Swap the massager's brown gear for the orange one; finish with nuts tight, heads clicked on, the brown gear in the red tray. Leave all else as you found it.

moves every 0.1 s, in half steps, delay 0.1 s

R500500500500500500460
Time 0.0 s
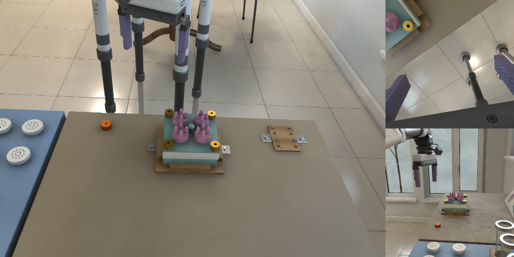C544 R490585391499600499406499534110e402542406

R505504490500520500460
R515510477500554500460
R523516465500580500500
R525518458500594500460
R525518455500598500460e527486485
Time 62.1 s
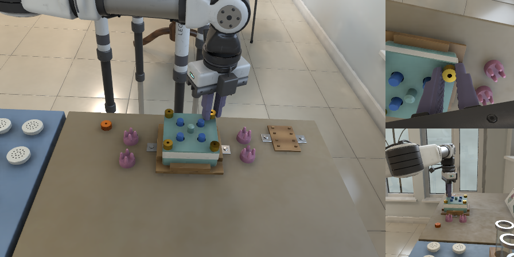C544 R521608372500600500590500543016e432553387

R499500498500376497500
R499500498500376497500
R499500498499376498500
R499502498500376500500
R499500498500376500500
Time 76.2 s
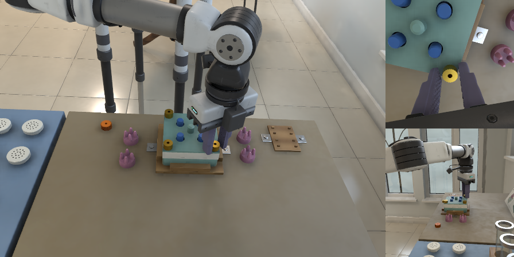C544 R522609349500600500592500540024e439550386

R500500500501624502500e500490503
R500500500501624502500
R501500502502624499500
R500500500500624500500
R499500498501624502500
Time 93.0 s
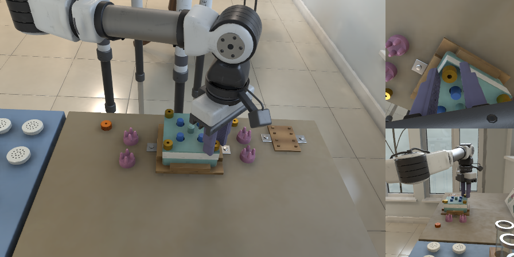C544 R522608349500600500431500428026e439559384

R500500500
hold
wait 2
R500500500500550500500
R500500500500600500500e496502501
R500500500500622500500
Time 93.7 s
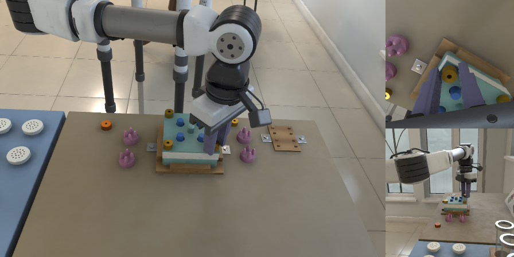C544 R522608349500600500424500435024e439559384

R500500500501622502500
R500500500501624502500
R500500500500626500500
R500500500500624500500
R500500500500624500500
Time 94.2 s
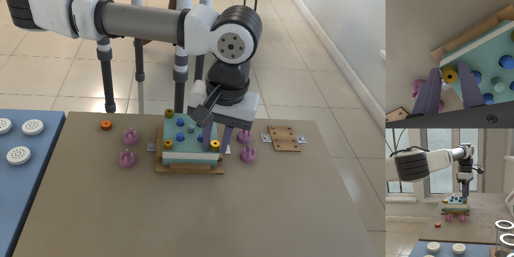C544 R522609349500600500408500539024e439558385

R500500500501624502500
R500500500501624502500
R500500500500624500500e498494501
R500500500500624500500
R500500500500624500500
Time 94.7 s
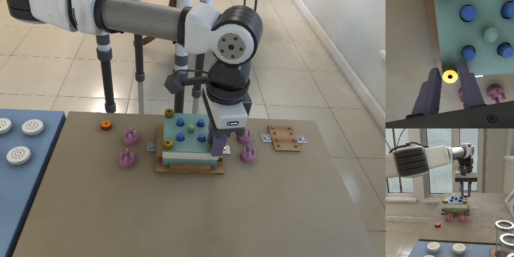C544 R522609349499600500494500600024e439555385

R500498500500624500500
R500500500501624502500
R500500500501624502500
R500500500500624500500
R500500500500624500500
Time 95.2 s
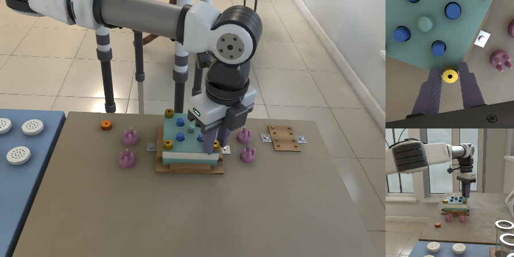C544 R522609349499600500581500559024e439551386

R500500500500624500500
R500500500501624502500e504488502
R500500500501624502500
R502498499502624499500
R500498500500624500500
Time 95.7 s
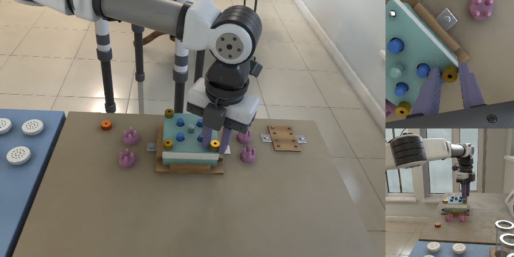C544 R522609349500600500583500445024e439547387

R500500500501618502487
R501500502500586500500
R500500500500550500500
R500500500500522500500
hold
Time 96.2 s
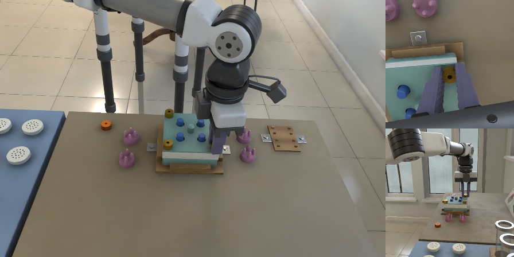C544 R522609349500600500513500401016e440542388

hold
hold
hold
R500500500500450500500
R500500500500402500500
R500500500500378500500
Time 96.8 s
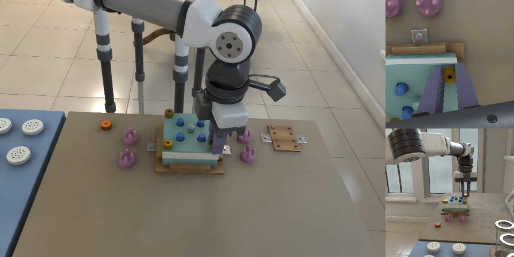C544 R522609349500600500522500402016e440542388

R499500498499376498500
R499500498499376498500
R499500498499376498500
R499500498499376498500
R499500498499376498500
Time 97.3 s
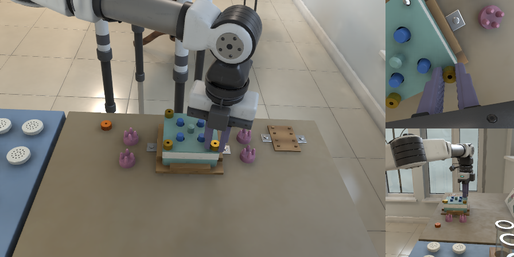C544 R522609350500600500599500486016e439548386

R502500499499376498500
R502500499499376498500
R502500499500376497500
R500500500500376497500
R500500500499376496500
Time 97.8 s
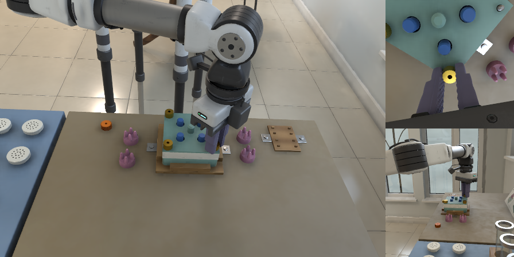C544 R522608350499600501557500582016e439552385

R500500500500374497500
R500500500499374498500
R500500500499376498500
R500500500499376498500
R500500500500376500500
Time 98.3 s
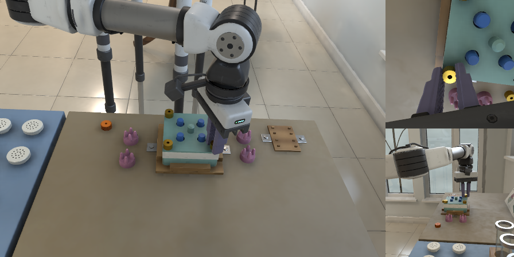C544 R522608349500600500451500587016e439556385

R500500500500376500500
R500500500499376498500
R500500500500376497500
R500500500499376498500
R500500500499376498500
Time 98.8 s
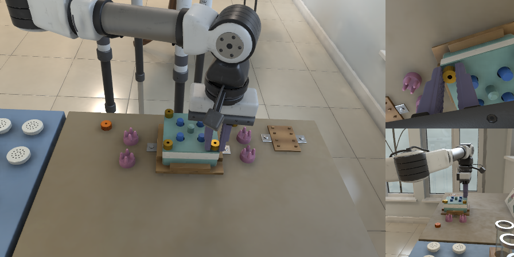C544 R522608349500600500400500495016e439558385

R500500500500382500500
R500500500500414500500
R500500500498450501500
R500498500500478500500
R500494500500492500500
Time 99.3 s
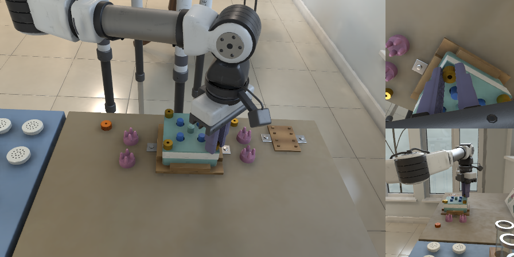C544 R522608349500600500431500427016e439560384

R500492500
R498490501
R500494500
hold
hold
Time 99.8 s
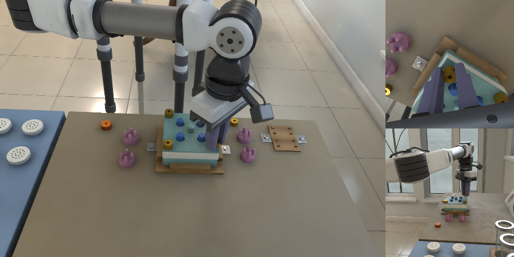C544 R522607349500600500432500426016e439559385

hold
R500494500
R500486500500504500500
R507476496500526500500e512494498
R516472491500552500500
R532480486501578502500
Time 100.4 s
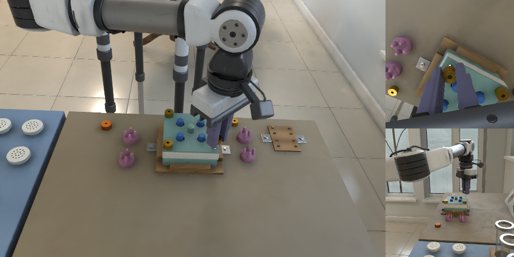C544 R523603349500600500424500435016e440558384

R544490481501596502500
R548502480500606500500
R544506481500608500500
R537512482500608500500
R531520484500608500500
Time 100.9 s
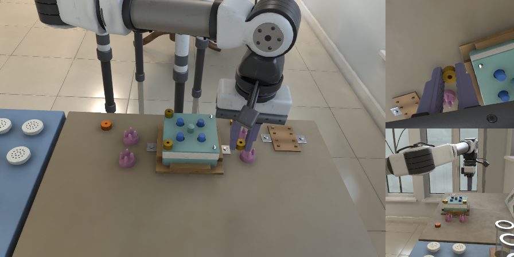C544 R534602344500600500402500518016e451555383

R522532489498610501500
R516538494500610500500
R507546496501610502500
R504550499501608502500
R500554500500608500500
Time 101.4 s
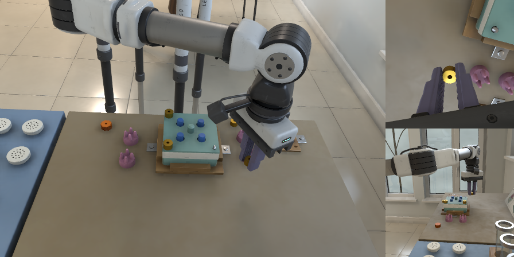C544 R538612342499600500460499592016e457557383

R500552500500600500500e493528498
R500544500500570500500
R501532502500536500500
R500516500500514500500
hold
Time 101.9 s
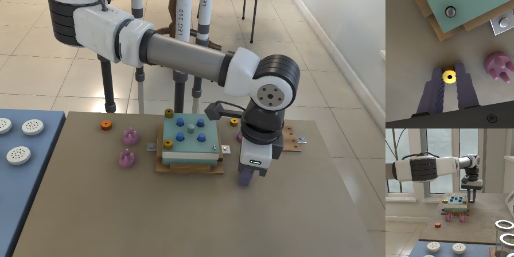C544 R538622342500600500521500598016e457563382

hold
R500502500
R500502500500500500511
hold
hold
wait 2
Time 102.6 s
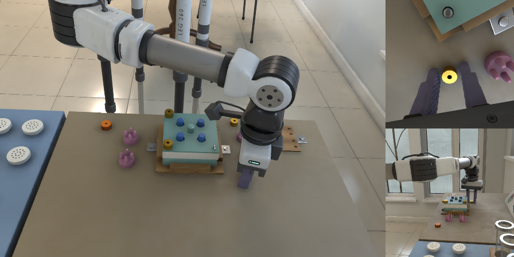C544 R538623342500600500522500598027e457563382

hold
R500486500
R500470500500506500500
R500448500500542500500
R500436500501580502500
R496436501501600502500
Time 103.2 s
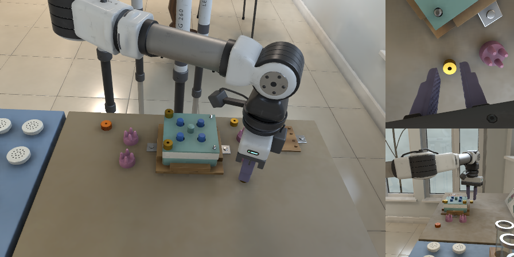C544 R538615342500600500541500591027e457560382

R487444503501604502500
R471456503500604500500
R458470507500604500500
R445482510501606502500
R438492511501606502500
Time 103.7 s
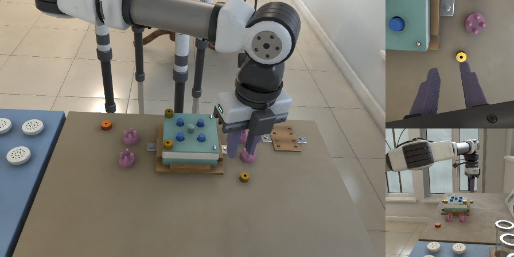C544 R531604343500600500598500522027e452551384

R434496512501606502500
R431498511501606502500
R431496511501604502500e435486519
R431496511503604500500e437484522
R432496513503606500500e438478526
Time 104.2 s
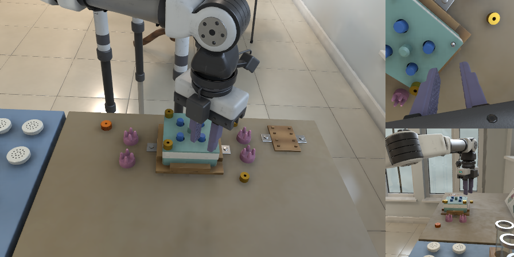C544 R514602346500600500575500434027e435545388

R434496512501604502500
R442496510501588502500
R457498508500568500500
R475500505500538500500
hold
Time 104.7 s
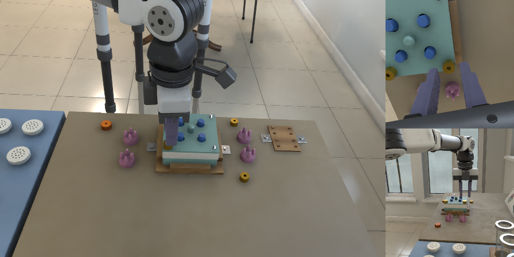C544 R500602349500600500508499400027e422539395

hold
hold
R500516500
R500532500
R502538499
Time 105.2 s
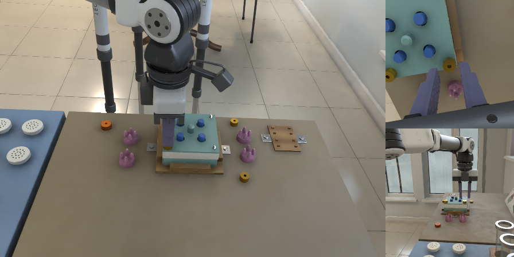C544 R499604349500600500506500400027e421539395

R502532499
R501520502
R500508500500502500500
R500500500
R500500500500500500484
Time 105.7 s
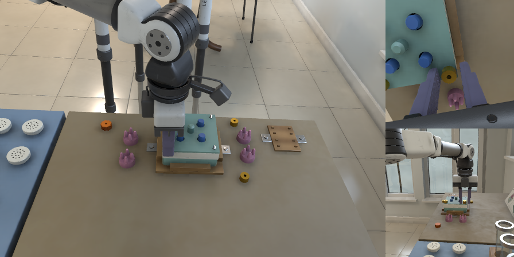C544 R499609349500600500505500400027e421542394

hold
hold
hold
hold
hold
R500500500500452500500
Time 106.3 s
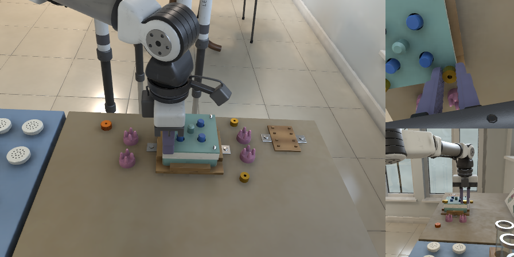C544 R499609349500600500506500400017e421542394

R500500500500402500500
R500500500499378498500
R500500500499378498500
R500500500499376498500
R500500500499376498500
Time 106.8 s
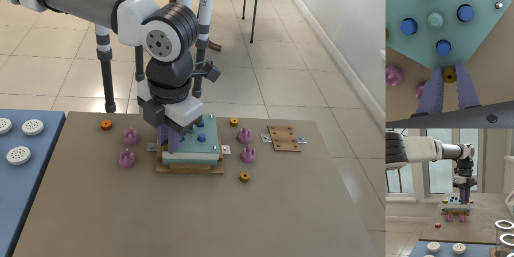C544 R499609349500600501580500441017e420546393

R500500500499376498500
R499500498499378498500
R500500500499378498500
R500500500499376498500
R500500500499376498500
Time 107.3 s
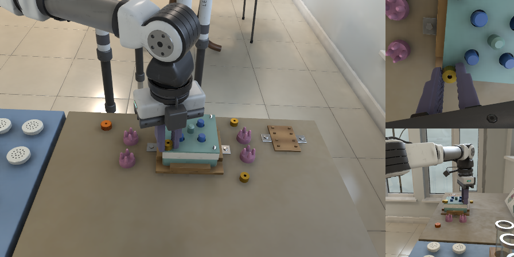C544 R499609349499600500589501545017e420551392

R500500500499376498500
R500500500500378497500e497524497
R500500500500378497500
R500500500500376497500
R500500500499376498500
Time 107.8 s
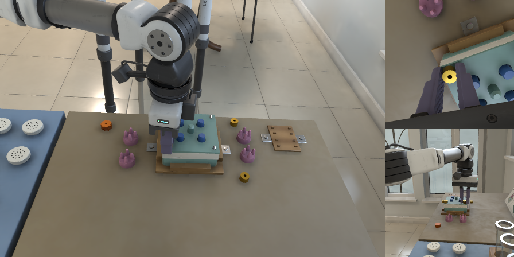C544 R499609349500600500500500600017e420556391

R500500500499376498500
R500500500499378498500
R500500500499378498500
R500500500499376498500
R500500500499376498500
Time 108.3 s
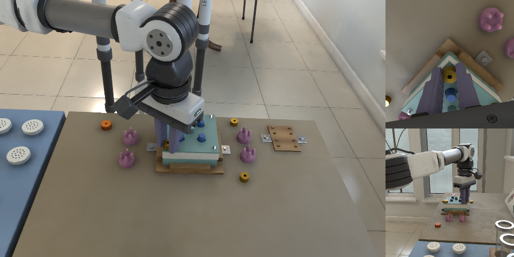C544 R499609349500600500411500545017e419559391

R500500500499376498500
R500500500499376498500
R500500500499384498510
R500500500500414500507
R500500500500450500500
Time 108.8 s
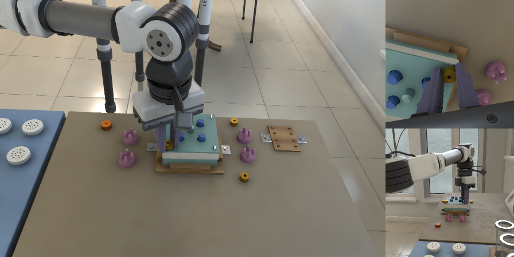C544 R500609349500600500417500444017e420561391

R498500501500478500500
hold
R500500500
hold
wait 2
R500500500500550500500e500502500
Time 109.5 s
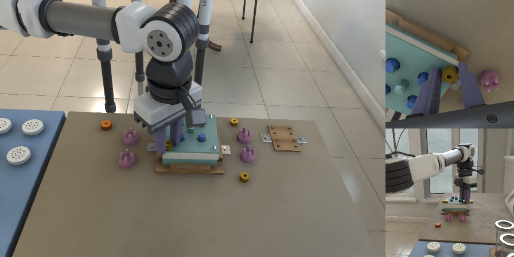C544 R499609349500600500426500432024e420562391

R500500500500600500500
R500500500500622500500
R500500500500624500500
R500500500501624502500
R500500500501624502500e498494501
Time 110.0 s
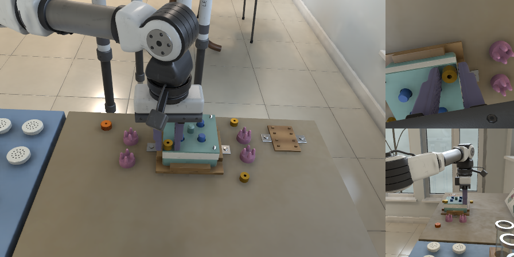C544 R499609349500600500400500504024e419560391

R500500500500624500500
R500500500500624500500
R500500500500624500500
R500500500502624499500
R500500500503624500500
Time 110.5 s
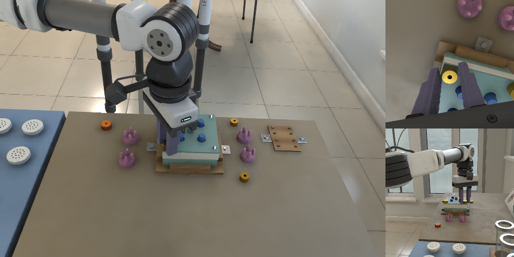C544 R499609349500600500459500591024e420558391

R500500500501624502500e503490500
R503500500501624502500
R500500500500624500500
R500498500500624500500
R500500500501624502500
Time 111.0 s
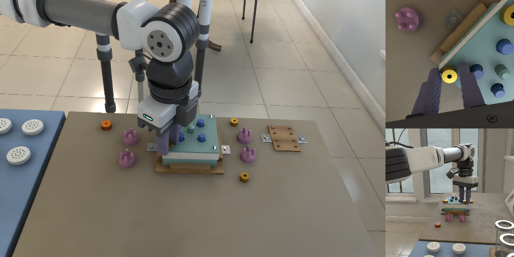C544 R500609349500600500563500577024e420554392

R500500500501624502500
R500500500501624502500e498486504
R500500500500626500500
R500500500500626500500
R500498500501624502500
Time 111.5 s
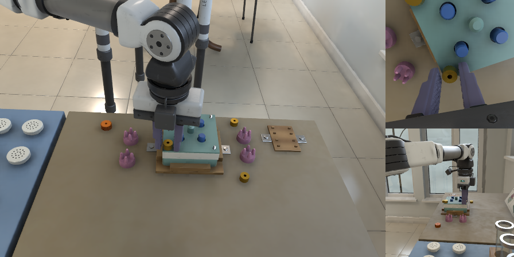C544 R499609349500600500597500477024e420550392

R500500500501624502500
R502500499500624500500
R500500500500618500487e501484504
R500498500502586499500
R500500500502550499500
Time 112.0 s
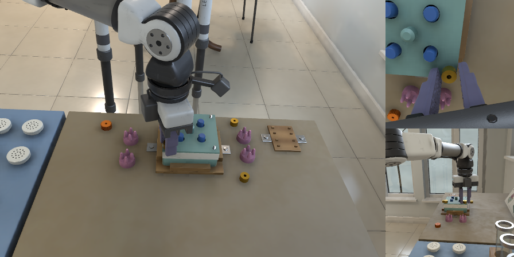C544 R499609349500600500533500406024e421544394

R500500500500522500500
hold
hold
hold
hold
R500500500500450500500
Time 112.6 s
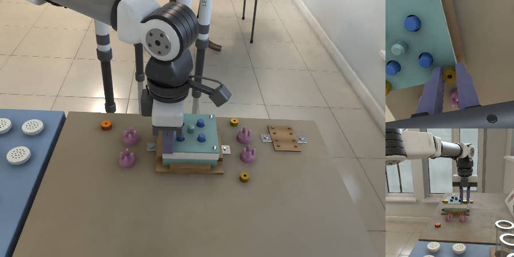C544 R499609349500600500501500400017e421543394

R500500500500400500500
R500500500500378500500
R500500500499376498500
R500500500499376498500
R500500500499376498500
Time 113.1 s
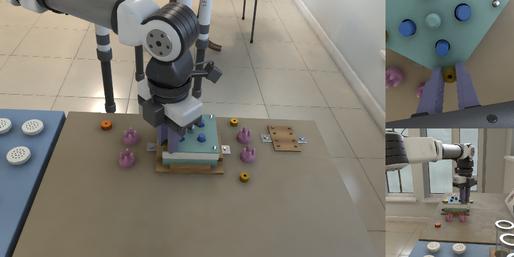C544 R499609349500600501579500438017e420547393

R500500500499376498500
R500500500499376498500
R500500500499376498500
R500500500499374498500
R500500500499374498500
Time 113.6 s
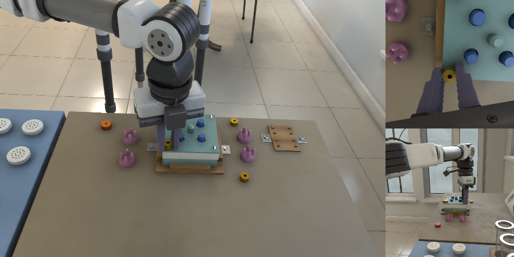C544 R499609349499600500590501543017e420552392

R500500500499376498500
R500500500500376497500
R500500500500376497500
R500500500499376498500
R500500500499376498500
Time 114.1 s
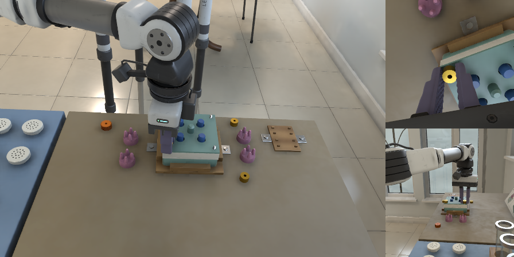C544 R499609349500600500502500600017e420556391

R500500500500374500500
R500500500500374500500
R500500500499376498500
R500500500499376498500
R500500500499376498500
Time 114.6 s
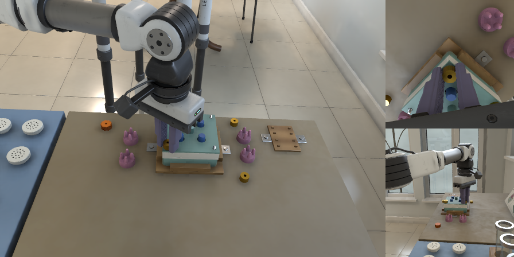C544 R499609349500600500411500546017e420559391

R500502500500376500500e503514497
R500502500499376498500
R500500500499382498510
R500500500499412498508
R498502501500450500500
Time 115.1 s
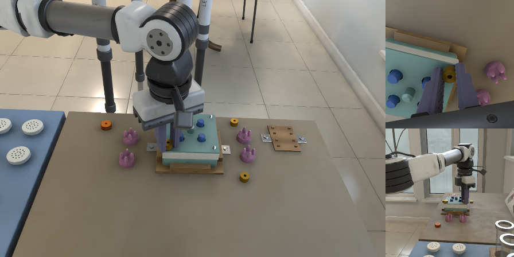C544 R500609349500600500417500444017e420562391

R498502501500478500500
hold
hold
hold
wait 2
R500498500500550500500
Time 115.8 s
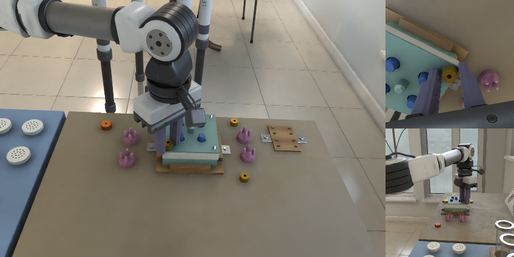C544 R499609349500600500427500432025e420562391

R500498500500600500500
R500500500501622502500e500498500
R502500499501624502500
R502500499501624502500
R500500500500624500500
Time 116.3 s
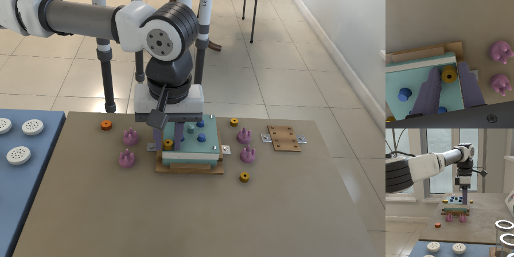C544 R500609349500600500400500503025e420561391

R500500500500624500500
R500500500500624500500
R500500500501624502500
R500500500500624500500
R500500500500624500500e498494501
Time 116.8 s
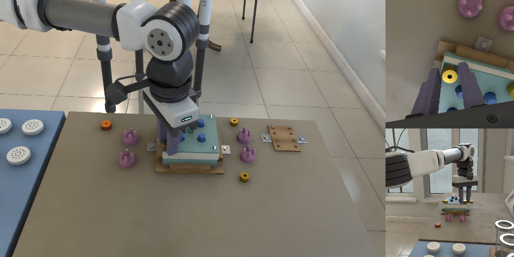C544 R499609349499600500458500591025e420558391

R500500500500626500500
R500500500503626500500
R500500500501624502500
R500500500500624500500
R500500500500624500500
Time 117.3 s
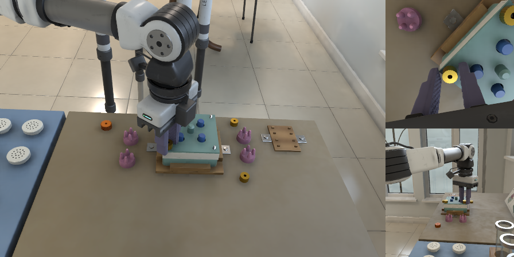C544 R499609349500600500555500584025e420555391

R500500500500624500500
R502498499501624502500
R500500500501624502500
R500500500500624500500e503484503
R500500500500624500500
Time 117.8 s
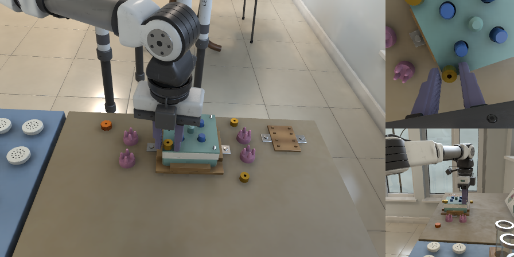C544 R499609349500600500597500478025e420549392

R500500500502624499500
R500498500502624499500
R500500500503618500487
R500500500501588502500
R501500502501550502500e503496500
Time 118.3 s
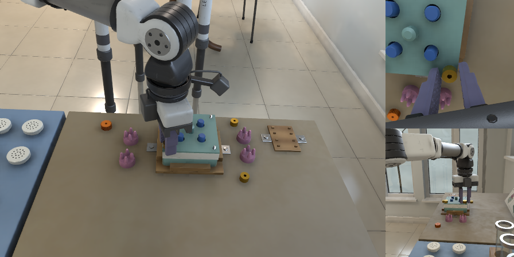C544 R499609349500600500525500403025e421544394

R500500500500522500500
hold
hold
R500500500500498500495
hold
R500500500500500500500
